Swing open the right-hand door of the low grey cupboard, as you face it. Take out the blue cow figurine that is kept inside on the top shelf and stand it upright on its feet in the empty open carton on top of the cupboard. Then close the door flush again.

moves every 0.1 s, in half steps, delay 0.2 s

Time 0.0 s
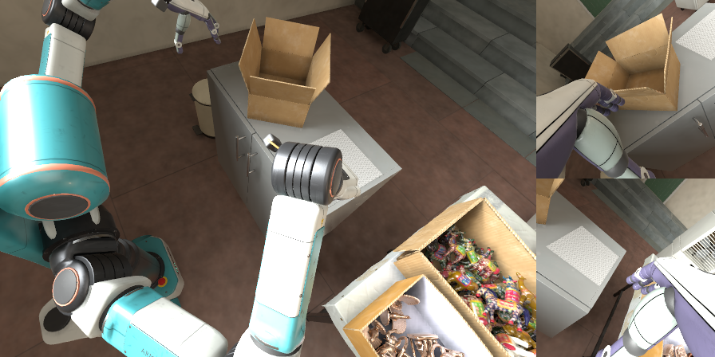C560 R540611306500600500585500553093t515490622i521603619m504605623r487605619l472601598e504610227 L463606417500600500415500447093t515510622i521397619m504395623r487394619l472398598e376602427

hold
R495504506503500500500t500504500i500497501m500496500r500496500l500498501
R490512517508500504500t500507500i500494502m500493500r500493500l500495503
R481526534516500508500t500510500i500491503m500490500r500490500l500493504
R469542553524498512500t500511500i500490503m500489500r500489500l500494503 L499498498
R462556563529498516500t500511500i500489502m500489500r500489500l501493503
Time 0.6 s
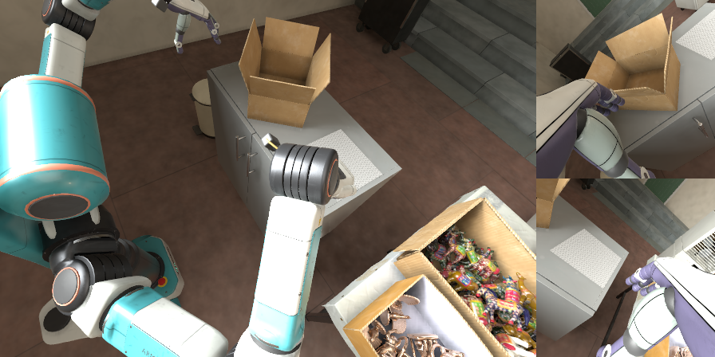C560 R539613309498600504585499553090t515495622i521600620m504600623r488600620l472598600e504611227 L463607417500600500415500447093t515510622i521397619m504395623r487394619l472398598e376602427

R460562567532498516500t500511500i500489501m500488500r500489500l501492503
R461568564533498518500t500510500i500489501m500488500r500489500l501491503
R463572560533498518500t500508500i500490500m500488500r500489500l500491503
R463576557535498517500t500506500i500489500m500489500r500489500l500491502
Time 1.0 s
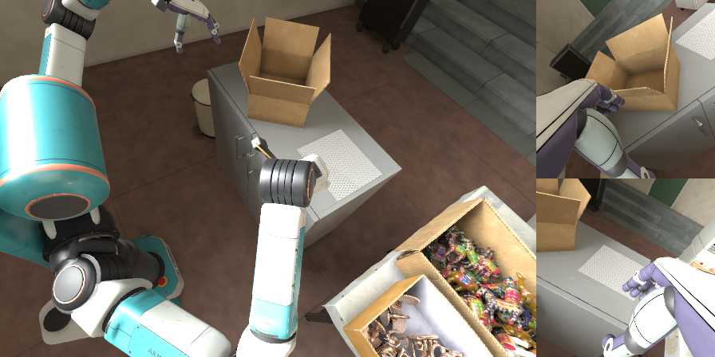C560 R530626324487596526584497554063t515508622i521586623m504586623r488587620l472589604e506618226 L463606417500600500415500447093t515510622i521397619m504395623r487394619l472398598e376602427

R463580555535498517500t500505500i500489500m500489500r500489500l500492502
R465586551535498517500t500505500i500495500m500495500r500495500l500491502
R469590548535498517500t500507500i500495500m500495500r500495500l500492501
R469592545534500515500t500508500i500497500l500497500
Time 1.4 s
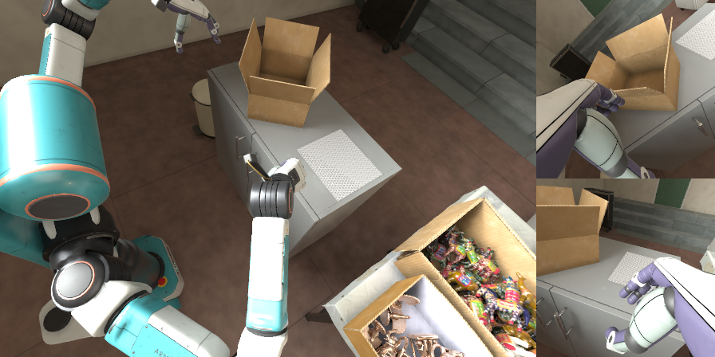C560 R522643338474583549584494554042t515516622i521573623m504573623r488573620l472579607e506629222 L463606417500600500415500447093t515510622i521397619m504395623r487394619l472398598e376602427

R470594540534502515500t500504500i500499500m500499500l500497500
R470598537534504515500t501509497i500492499m500496499
R471600534534506515500t500501500i500499500m500499500
R469598533532510513500t500504499i500498500m500498500
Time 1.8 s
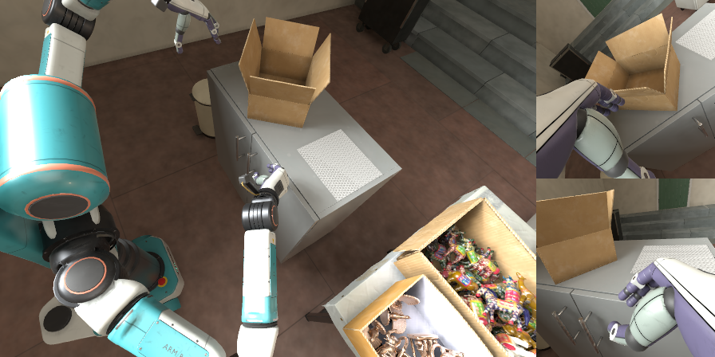C560 R515663349466564568585490552032t515523622i521570623m504570623r488570620l472573608e505641221 L463606417500600500415500447093t515510622i521397619m504395623r487394619l472398598e376602427

R471596529532514513500t501513497i500495499m500497499
R473590525530520513500t499500500i500502500m500501500
R475582523526524511500
R477572522523528510500t499493502
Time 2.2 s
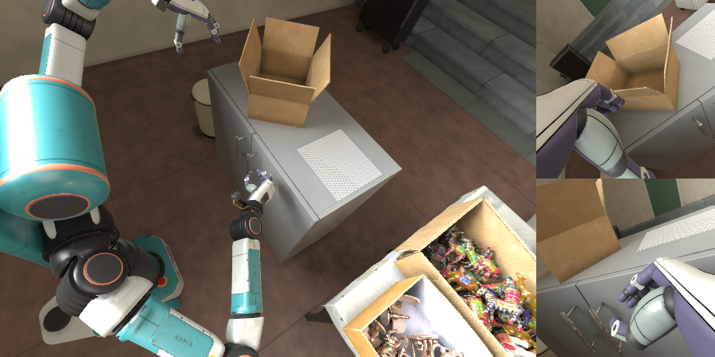C560 R508684356466542584590488542019t516532620i521565622m504567622r488570620l472572608e501665224 L463606417500600500415500447093t515510622i521397619m504395623r487394619l472398598e376602427

R479562518520532510500
R480548517514534509500
R482538519512536509500
R482526519512536509500
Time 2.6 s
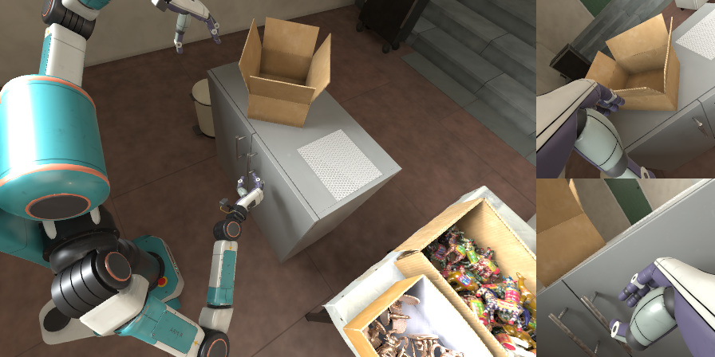C560 R504698361483524595598490520028t515526622i521569623m504569623r488570620l472572608e481696230 L463606417500600500415500447093t515510622i521397619m504395623r487394619l472398598e376602427

R482518519509536508500
R487512527506532508500
R491510539503528508500
R499508553502520506500
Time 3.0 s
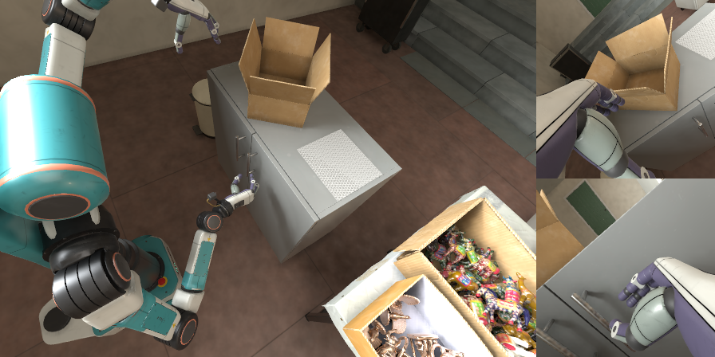C560 R501703366508517598600496492028t515526622i521569623m504569623r488570620l472572608e456715242 L463606417500600500415500447093t515510622i521397619m504395623r487394619l472398598e376602427

R507508567502510503500
R511508564
R509508553500502500500
R505504536
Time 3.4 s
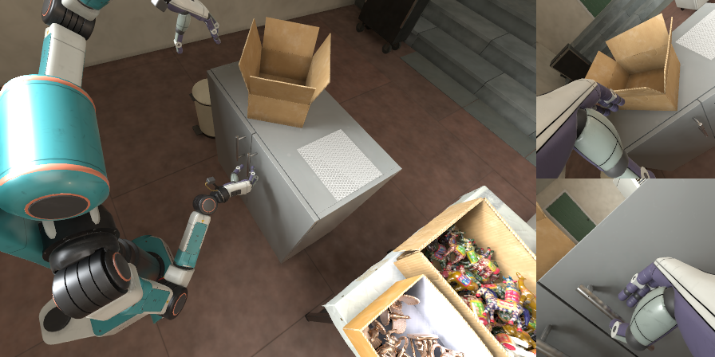C560 R503705378520515597598500480028t515526622i521569623m504569623r488570620l472572608e445720261 L463606417500600500415500447093t515510622i521397619m504395623r487394619l472398598e376602427

R503502520
R502500509
hold
R500500500
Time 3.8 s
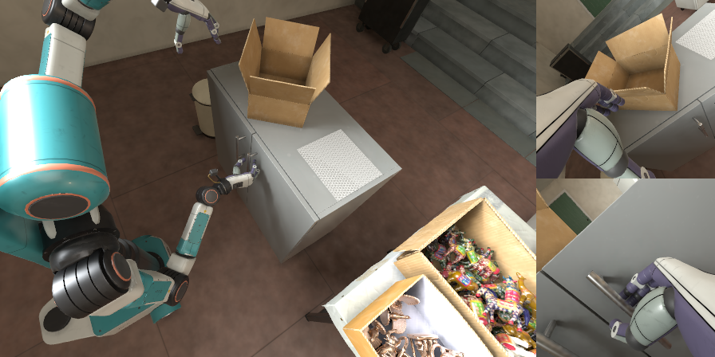C560 R504706386520515597598500479028t515526622i521569623m504569623r488570620l472572608e444720270 L463606417500600500415500447093t515510622i521397619m504395623r487394619l472398598e376602427

hold
Ri500501500r500498500l500498500
Rt500504500i500497500m500496500r500495500l500494500
Rt500505500i500496500m500495500r500494500l500493500
Rr500494500
Rt500504500i500496500m500495500r500494500l500495500
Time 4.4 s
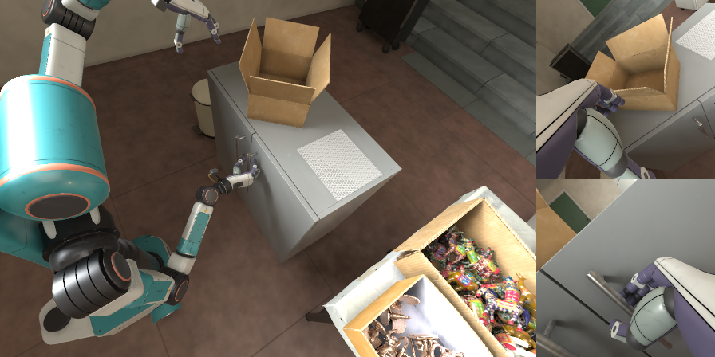C560 R504707386520516597598500479027t515527622i521569623m504568623r488568620l472570608e444720270 L463606417500600500415500447093t515510622i521397619m504395623r487394619l472398598e376602427

Rt500504500i500496500m500495500r500494500l500495500
Rt500504500i500496499m500495500r500494500
Rt500504500i500495499m500495500r500494500l501496500
Rt500504500m500495500r500494500l501496500
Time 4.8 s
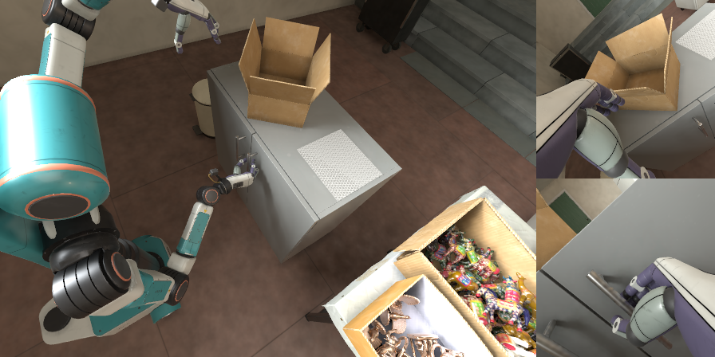C560 R504707386520516597598500479016t515532622i521564623m504562623r488561620l472562608e444720270 L463606417500600500415500447093t515510622i521397619m504395623r487394619l472398598e376602427

Rt500504500i500499500m500495500r500495500l500496500
Rt500504500m500495500r500498499l500495499
Rt500504500m500495500r500499499
Rt500504500i500499500l500498500
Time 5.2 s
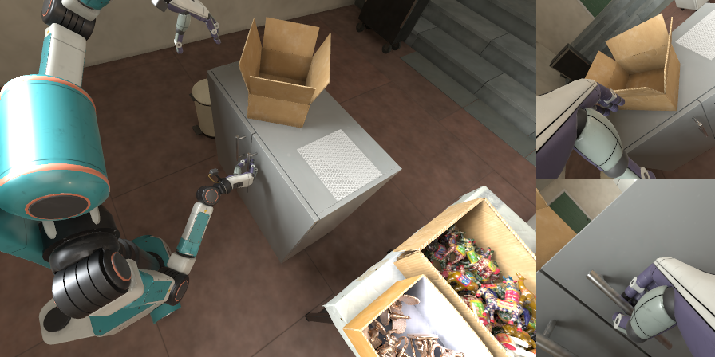C560 R504707386520516597598500479006t515537622i521559622m504556623r487555620l473558608e444720270 L463606417500600500415500447093t515510622i521397619m504395623r487394619l472398598e376602427

Rt500504500l500503501
Rt500502500
Rt500499500i500497500
Ri500496499
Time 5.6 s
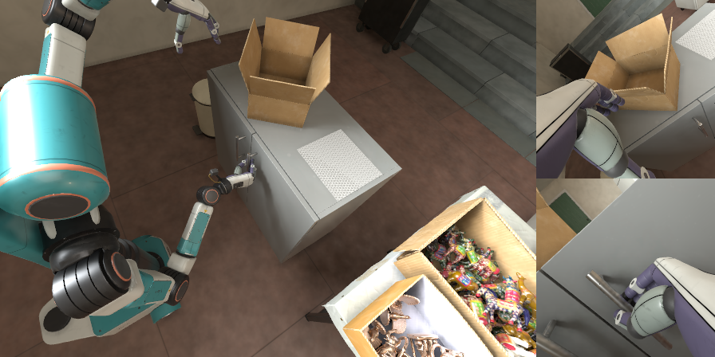C560 R504707386520516597598500479000t515541622i521559622m504551623r487555620l472556607e444720270 L463606417500600500415500447093t515510622i521397619m504395623r487394619l472398598e376602427

Ri500495499
Ri500496499
Ri499500500
Rt502517493i499493498m500495498r501497499l500498500
Rt504531483i499485494m501491495r501495498
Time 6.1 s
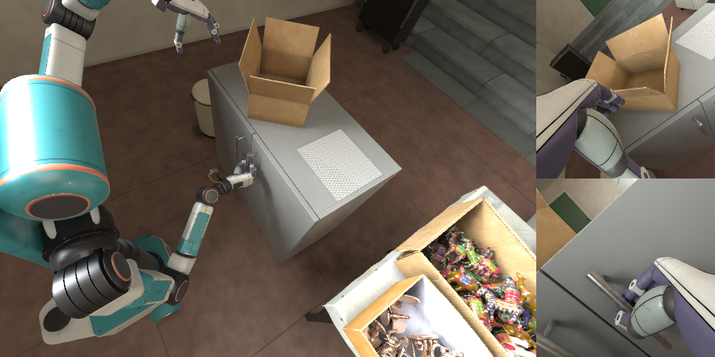C560 R504707386520515597598500479000t515540622i521555621m504551623r487555620l472558608e444720270 L463606417500600500415500447093t515510622i521397619m504395623r487394619l472398598e376602427

Rt506538474i499479490m501488493r501493497l501497499
Rt506535476l501497499
Ri498480491m500489494l501498500
Rl501501500
hold
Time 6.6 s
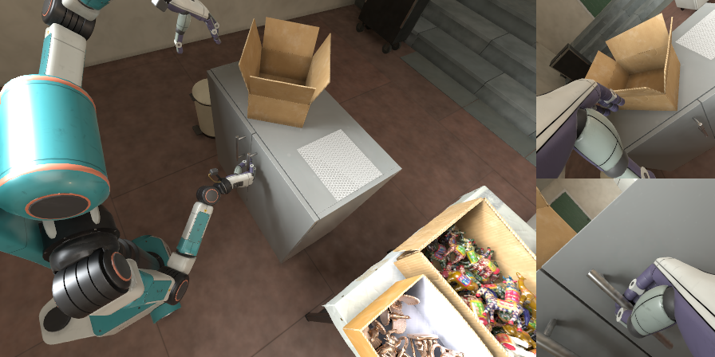C560 R504707386520516597598500479000t516545620i521553620m505549622r488553619l472557607e444720270 L463607417500600500415500447093t515510622i521397619m504395623r487394619l472398598e376602427

Rt505535477i498479490l501498500
R499496496t506536475r501495498l500498500 Lt500496500i500503501m500504500r500504500l500502501
R500496493 Lt500493500i500506502m500507500r500507500l500505503
R497496492501498502500m499489494l500498500 Lt500490500i500509503m500510500r500510500l500507504
R496496491 Lt500489500i500510503m500511500r500511500l500506503
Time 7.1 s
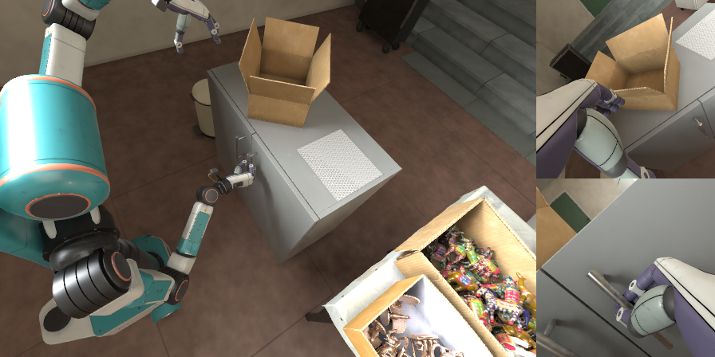C560 R504707386520516597598500479000t516544621i522553621m506548622r488553619l473557607e444720270 L463607417500600500415500447093t515508622i521398619m504397623r488397620l472400599e376602427

R491496484500496500500 Lt500489500i500511502m500511500r500511500l501507503
R483496478500494500500 Lt500489500i500511501m500511500r500511500l501508503
R472496466500488500500 Lt500489500i500505501m500502500r500504500l500505502
R461496451500484500500l500498500 Lt500503500i500502500m500501500r500499500l500499500
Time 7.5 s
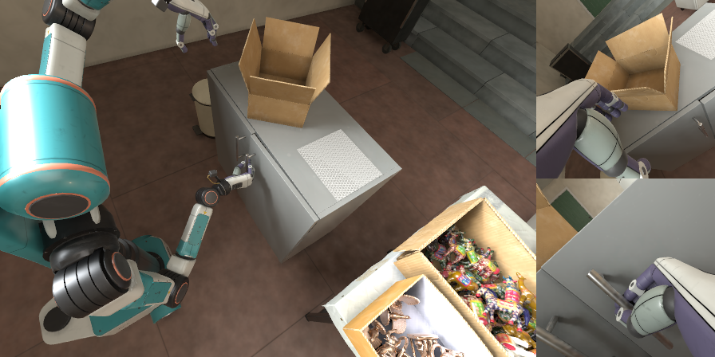C560 R502707384518516597598500482000t516544621i522553621m506548622r488553619l473557607e445720268 L463607417500600500415500447070t515495622i521410623m504410623r488410620l472408603e376602427

R451496437501480502500 L499504496t500502500i500502500m500502500r500501500l500499500
R446496423501476502500 L497514490502502499500t500502500i500502500m500504500r500503500l500503501
R447496415500474500500l500497499 L498530481503504498500t500497500
R450496413500472500500r500496498 L500546473505506496500t500492499i500504500
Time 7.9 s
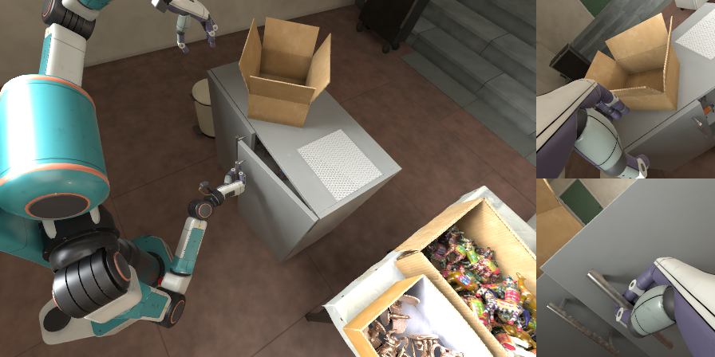C560 R491707374504516599600500495000t516544621i522553620m506548622r488553619l473556607e444720255 L463607417500600500415500447063t515493622i521415623m504414623r488413620l472410604e376603427

R458496409500472500500 L505564466506508495500t501479497i500512500m500506499
R462496406501474502500i498481491l501501500 L509578461508508494500t500499500i500499500m500501500
R468496404501474502500l501502500 L513586458507510492500i500496500m500499500
R474496402500472500500 L523586458507512490500
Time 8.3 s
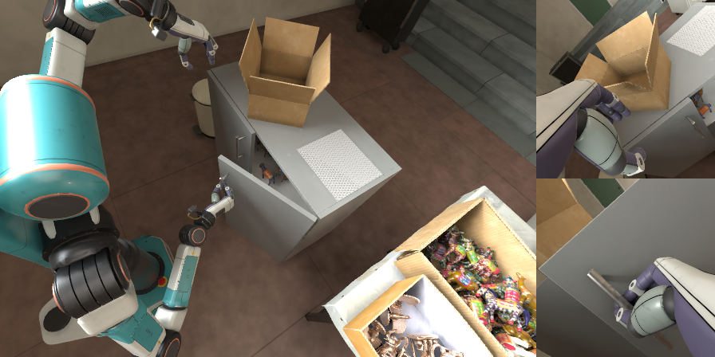C560 R479707356484516597599500516000t516544621i522552620m506548622r488553619l472556607e446713229 L464620411503600504413505451045t516480621i521422623m504418623r488415620l472414605e373607429

R480496403500472500500l500501500 L532584459508510487500
R486496401500474500500l500501500 L537582460509508486500
R492496399500474500500l500502500 L543578458509508486500
R498496400500472500500 L549574456508506484500
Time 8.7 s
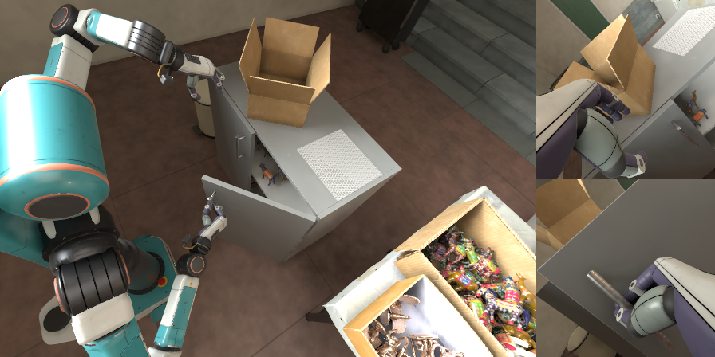C560 R471707335464515592593500536000t516544621i521553620m506548622r487553619l473558607e448696206 L470639402512599510410516459057t515488622i521416623m504416623r488415620l472414605e373615431

R505496399500472500500 L555568454505502484500
R510496400500472500500l500502500 L559562451506500485500
R516496401502472499500 L562552446506496485500
R522496402502472499500 L565544439505492486500
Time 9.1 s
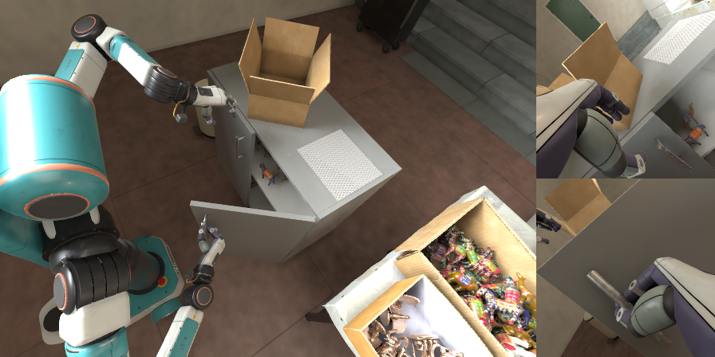C560 R468707313446516583584501554000t516544621i521553620m506548622r487553619l473560607e446676190 L482655392524596515411528463057t515489622i521416623m504416623r488415620l472414605e384620432

R527496403500472500500l500502500 L564534435502488489500
R532496406500472500500 L562524429500484490500
R534496415501474502500 L553516431500484493500
R532496426501478502500 L543508438498484497500
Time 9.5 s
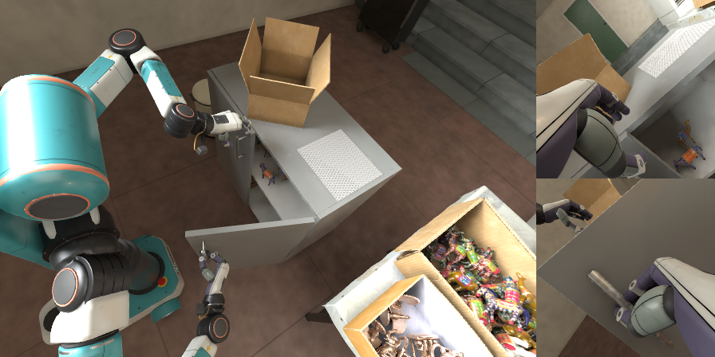C560 R471707291430516570571500571000t516544620i521553620m506548622r487553619l473562607e449660184 L496664378532593520417537458057t515489622i521416623m504416623r488415620l472414605e408625427

R527496445500484500500 L533502453498486497500
R519496466500488500500 L519500468499490498500
R511496482500492500500 L508500484
L504498495
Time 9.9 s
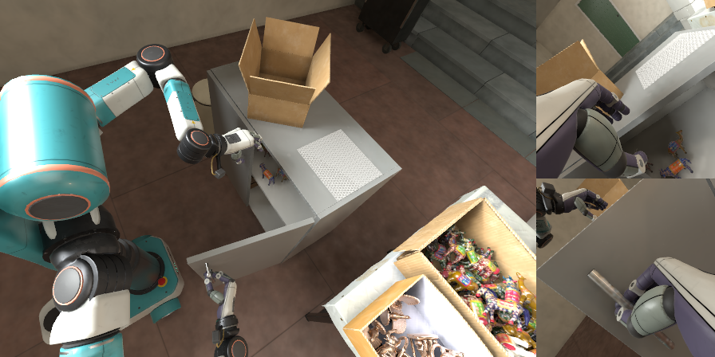C560 R476707276421515560560500580000t516545620i521553620m506548622r487553618l473563607e453654183 L505666366532592522424539448057t515489622i521416623m504416623r488415620l472414605e430628416

L500498500
hold
hold
L500502500e501512502
R501494502 L500508500e504544502
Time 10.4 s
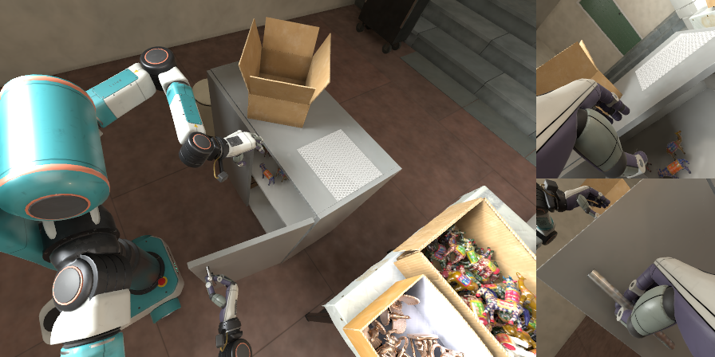C560 R477707275420515558558500581000t516545620i521553620m506548622r487553618l473563607e455653183 L506665365532592522424539447057t515489622i521416623m504416623r488415620l472414605e433628414

Re490508497 L500516500e507572502
Rt506535476e486514498 L498522501e508584501
Rr501497499e485518496 L498528501e512590499
Re482520496 L500532500e513592498
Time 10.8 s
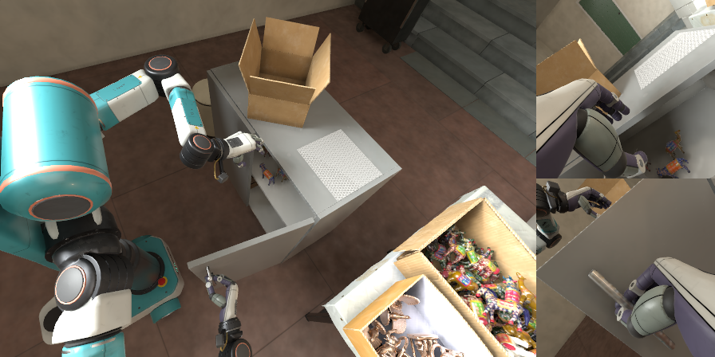C560 R477707275420515558558500581000t516545620i521553620m506548622r487552618l473563607e454654183 L506667365532592522424539447057t515489622i521416623m504416623r488415620l472414605e433637414

Re480522497 L500536500498500501500e515594494
Re479522498 L500536500e517594492
Re480524500 L501538502e517596490
Re480524500 L500538500e516586491
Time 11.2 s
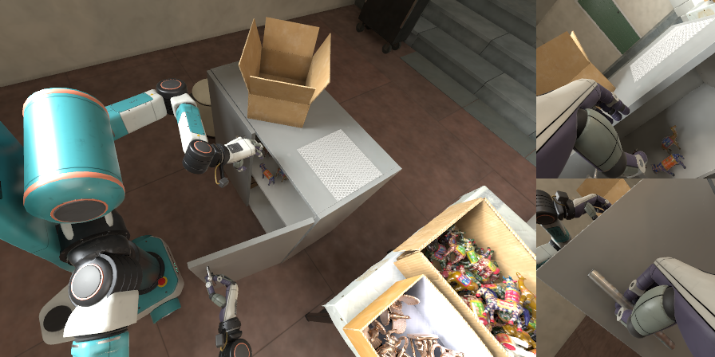C560 R477707275420515558558500581000t516545620i521553620m506548622r488552619l473563607e450659183 L506675365531593522424538447057t515489622i521416623m504416623r488415620l472414605e436658414

Re481524502 L498536501e514554499
Re484522502 L498534501e514520509
Re487518502 L500530500e515502514
R502496499e488516504 L499524498e513498510
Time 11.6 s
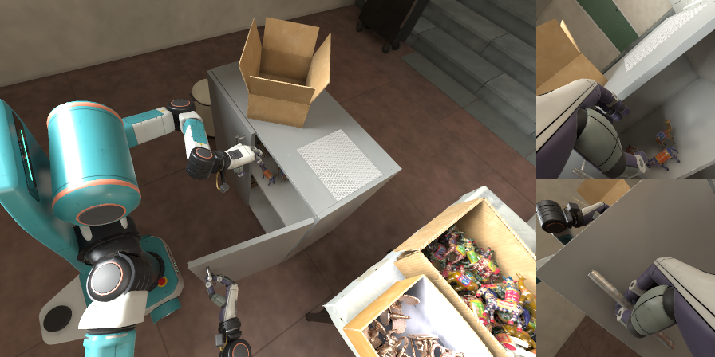C560 R477707275420515558558500581000t516545620i521553620m506548622r488552619l473563607e446664183 L506684365531593521424538447057t515489622i521416623m504416623r488415620l472414605e439675413

Re491514502 L497518500502500499500e509496508
L497512500e505496506
R501498502 Le502496503
hold
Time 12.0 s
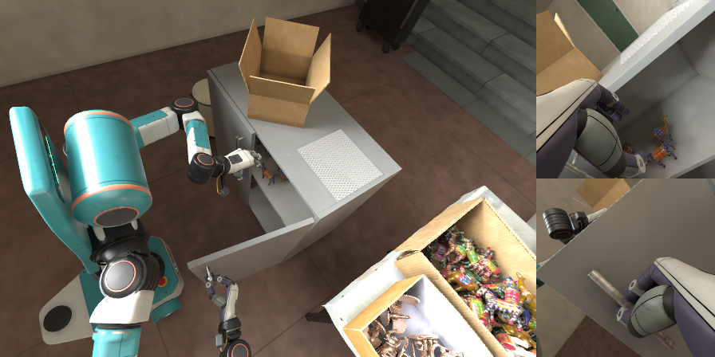C560 R477707275420515558558500581000t516545620i521553620m506548622r488552619l473563607e443668183 L506690365531592522424539447057t515489622i521416623m504416623r488415620l472414605e442675415

hold
hold
L507514510t500498500m500502500r500501500l500501500
L516532521t500495500i500504500m500505500r500505500l500504501
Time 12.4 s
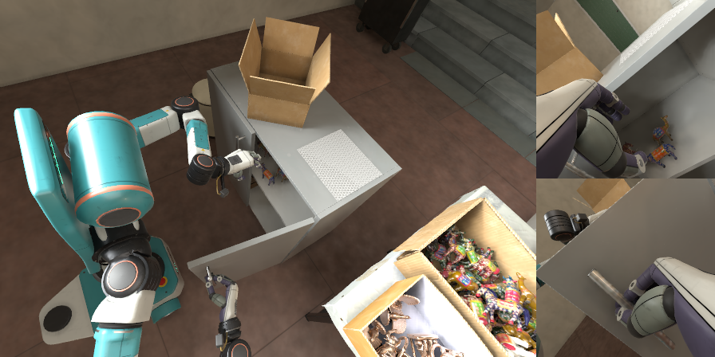C560 R477707275420515558558500581000t516545620i521553620m506548622r488552619l473563607e443668183 L506690365532592522424539447057t515489622i521416623m504416623r488415620l472414605e442675416

L527556537498500501500
Rt507535476 L536574548500500503500t500497500l500501500e464528522
L541582552501500504500i499500500m500501500l500502500e468526517
L544584552501498504500t501487497i500506500m500504499e476528508
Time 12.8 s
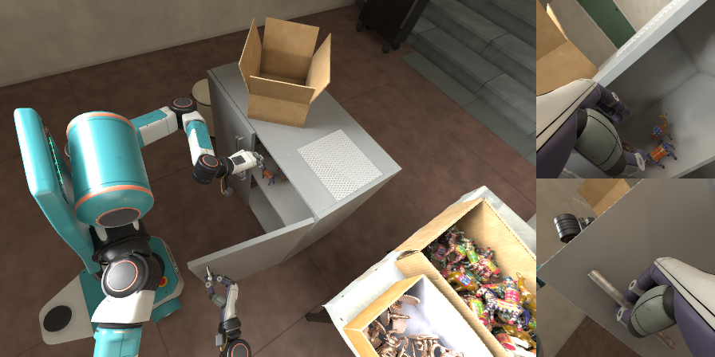C560 R477707275420515558558500581000t516545620i521553620m506548622r488552619l473563607e443668183 L509697369531593522424538447051t515485622i521419623m504420623r488419620l472417606e439679418

L545586551500496507500t500501500i500501500m500501500l500499500e487528500
L545588547503494510500t500497499i500502500m500502500l500500501e503528490
L542588543507490512500t499506501i500498500m500498501e517526480
L539588543509488516500i500499500e524524472
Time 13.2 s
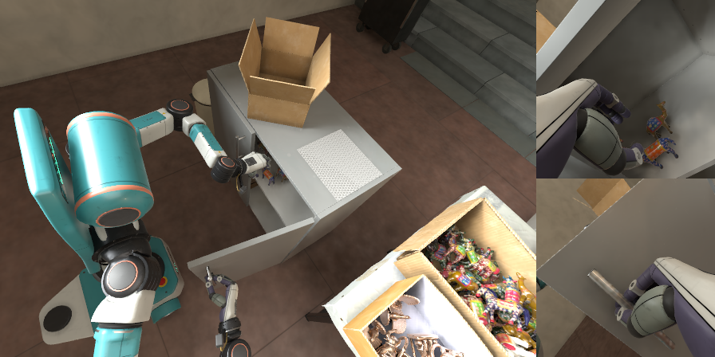C560 R477707275420515558558500581000t516545620i521553620m506548622r488552619l473563607e443668183 L519716381526594523423534446040t516478621i521423623m504423622r488420620l472418606e434685420

L528582544506488515500e518524474
L518574544507490512500e508522481
L508552534505494506500t500501500e503516490
L503528520
